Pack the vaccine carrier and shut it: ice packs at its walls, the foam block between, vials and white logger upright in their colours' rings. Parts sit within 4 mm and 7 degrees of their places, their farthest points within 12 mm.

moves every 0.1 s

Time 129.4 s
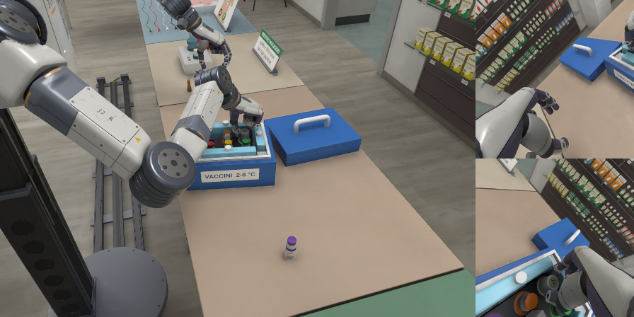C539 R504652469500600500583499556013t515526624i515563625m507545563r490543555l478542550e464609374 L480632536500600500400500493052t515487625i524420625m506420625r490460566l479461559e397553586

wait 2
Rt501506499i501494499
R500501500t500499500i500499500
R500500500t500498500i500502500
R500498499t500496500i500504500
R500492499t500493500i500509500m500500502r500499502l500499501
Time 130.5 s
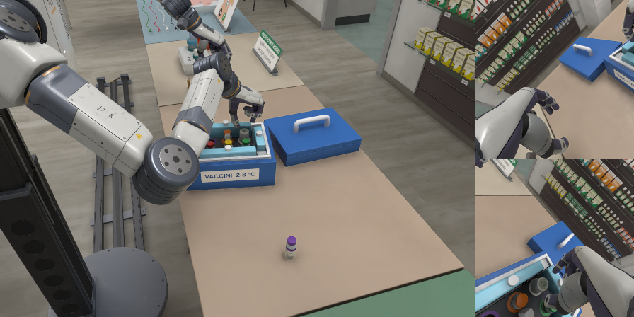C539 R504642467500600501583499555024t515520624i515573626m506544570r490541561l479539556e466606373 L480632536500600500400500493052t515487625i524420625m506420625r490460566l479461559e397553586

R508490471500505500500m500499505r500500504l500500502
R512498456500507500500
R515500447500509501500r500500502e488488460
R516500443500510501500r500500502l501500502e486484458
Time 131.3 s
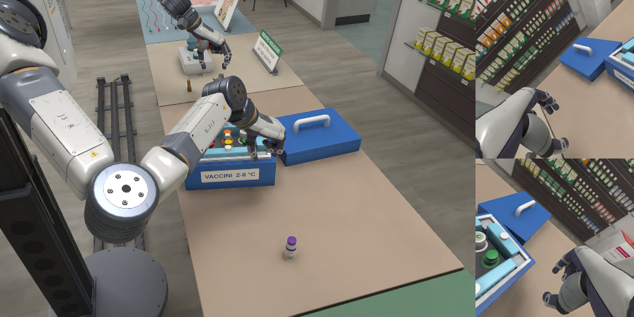C539 R516641424500600500595500533023t515520624i515573626m507543574r490540566l479539559e455596344 L480632536500600500400500493052t515487625i524420625m506420625r490460566l479461559e397553586

R516500443500510500500
R517500442500510500500
R516502444500509500500e483478475
R516510443500509500500e484479478
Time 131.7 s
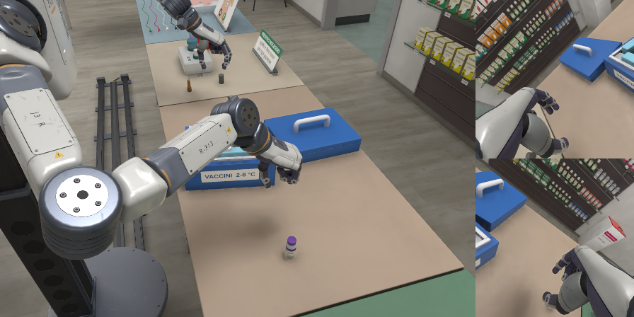C539 R523641400500600500598500519023t515520624i515573626m507543574r490540566l479539559e447587332 L480632536500600500400500493052t515487625i524420625m506420625r490460566l479461559e397553586

R515520446499509500500
R513533453499508500500
R511539463500507500500
R507534477
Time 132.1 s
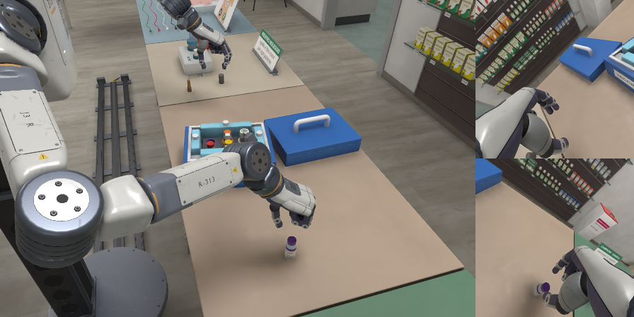C539 R528655382500600500600500508023t515520624i515573626m507543574r490540566l479539559e442585327 L480632536500600500400500493052t515487625i524420625m506420625r490460566l479461559e397553586

R503523489500502500500
R501511497
hold
hold
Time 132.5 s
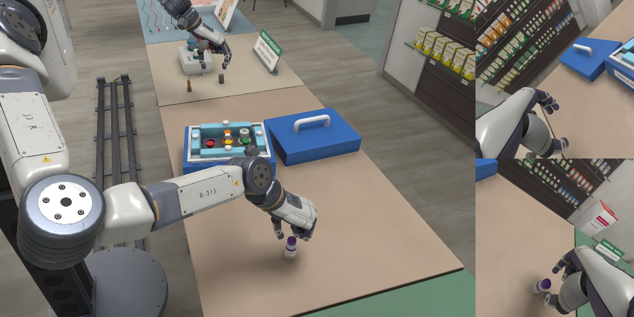C539 R528659380500600500600500507023t515520624i515573626m507543574r490540566l479539559e442587328 L480632536500600500400500493052t515487625i524420625m506420625r490460566l479461559e397553586

hold
R499506501t501505500i500494500
R499512501500500499500
R499514500t500505500i500493500
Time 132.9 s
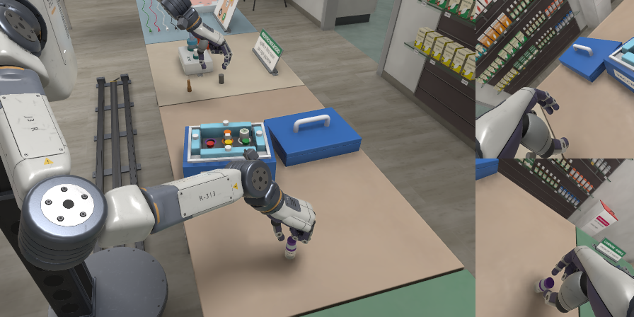C539 R528662381500600500600500507016t515525624i515568626m507543574r490540566l479539559e442588328 L480632536500600500400500493052t515487625i524420625m506420625r490460566l479461559e397553586

R500512499t500504500i500493500
R501507500t499504500i500493500
R500503500t500504500i501493500
Rt500504500i501493500
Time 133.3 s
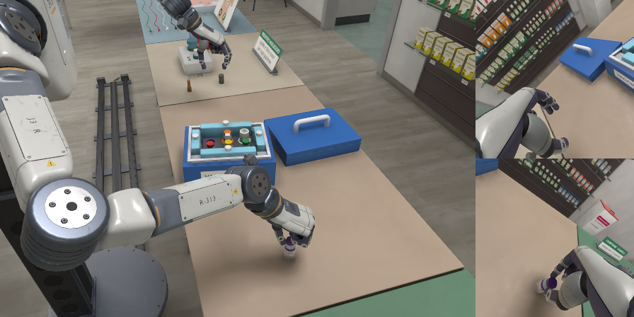C539 R528665380501600500600499507009t515528625i516561626m507544574r490540566l479539559e442590329 L480632536500600500400500493052t515487625i524420625m506420625r490460566l479461559e397553586

Rt500502500i500496499
Rt501506498i501492497m500500499r500500499l500500499
Rt501511497i502489496m500500497r500500497l500500497
Rt501513496i502489496
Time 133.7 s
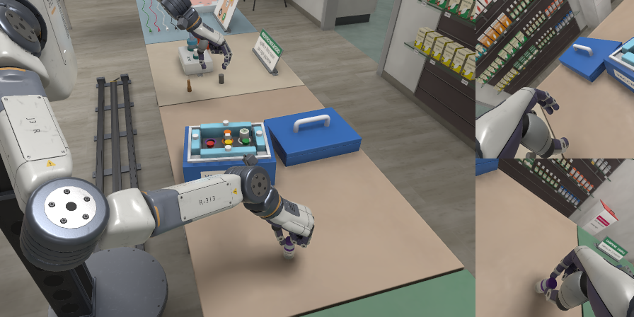C539 R528665380501600500600499507008t515528624i516559626m507544572r490540564l479539557e442590329 L480632536500600500400500493052t515487625i524420625m506420625r490460566l479461559e397553586

Rt501514496i502488496m500500497r500500497l501500497
R500499500m500500497r500500497
R500493501t502512497m500500497l501501498
R499484503m500500497r500500497l500501498
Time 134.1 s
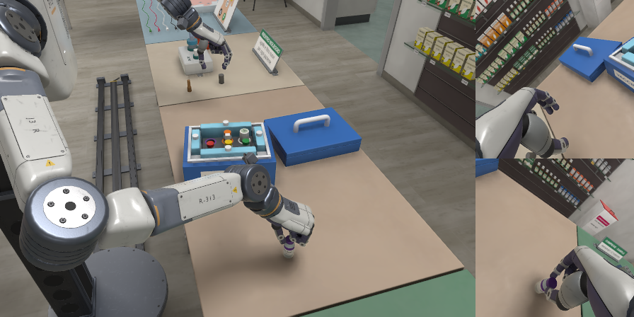C539 R528663381500600500600500507008t515529624i516559626m507544569r490540561l479540555e442589329 L480632536500600500400500493052t515487625i524420625m506420625r490460566l479461559e397553586

R494470512500498500500
R487459523500496500500m500500497r500501497l500500498
R479452537500494500500
R473451547500492500500m500500497r500501498l500501498
